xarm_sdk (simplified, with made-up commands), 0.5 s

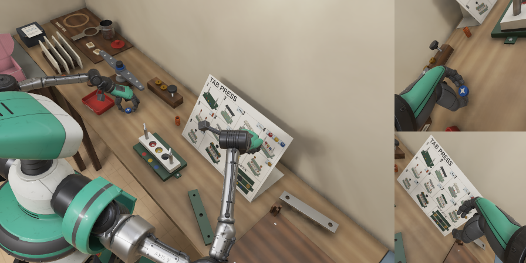R 439 -410 258, 0 0 -100, 100 -1 0, 38, tips 15 20 124, 23 73 125, 6 73 125, -10 40 66, -21 39 59. L 569 203 17, 0 0 -100, -68 73 0, 33, tips 15 -22 124, 24 -70 125, 6 -71 125, -10 -40 67, -21 -39 60. Base. Camera -132 -597 1064, 55 33 -77, 52 -85 0
right.set_servo_cartesian([438.9, -410.1, 258.3, 179.8, 0.3, 89.3])
right.set_gripper_position(333)
right.move_thumb(14.8, 20.3, 124.4)
right.move_index(23.3, 73.2, 125.1)
right.move_middle(6.1, 72.6, 124.8)
right.move_ring(-9.5, 40.3, 65.6)
right.move_little(-21.5, 39.2, 59.2)
left.set_servo_cartesian([568.8, 203.3, 17.2, -179.9, 0.2, -137.1])
left.set_gripper_position(296)
left.move_thumb(15.2, -22.1, 124.3)
left.move_index(23.8, -70.1, 125.5)
left.move_middle(6.3, -70.9, 125.1)
left.move_ring(-9.9, -40.3, 66.5)
left.move_little(-21.4, -39.1, 60.0)
base.move(0.0, 0.0, 0.0)

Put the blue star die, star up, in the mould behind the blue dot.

right.set_servo_cartesian([439.1, -410.0, 258.1, 179.8, 0.3, 89.3])
right.set_gripper_position(331)
right.move_thumb(14.7, 20.5, 124.3)
right.move_index(23.2, 73.6, 125.3)
right.move_middle(6.2, 72.5, 124.9)
right.move_ring(-9.6, 40.3, 65.5)
right.move_little(-21.3, 39.2, 59.3)
left.set_servo_cartesian([569.0, 203.4, 17.2, -179.9, 0.2, -137.1])
left.set_gripper_position(84)
left.move_thumb(15.2, -26.3, 124.4)
left.move_index(23.9, -62.9, 125.1)
left.move_middle(6.3, -62.5, 125.1)
left.move_ring(-10.2, -41.0, 66.1)
left.move_little(-21.1, -38.9, 60.5)
base.move(0.0, -0.1, 0.0)
